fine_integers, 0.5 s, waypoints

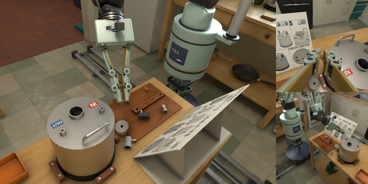R 784 230 256, 35 68 -65, 89 -46 -1, 9. Camera 1094 581 720, -54 -49 -69, -73 68 9
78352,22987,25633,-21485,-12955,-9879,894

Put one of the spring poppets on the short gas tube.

84791,20647,27485,-21762,-12580,-10277,17
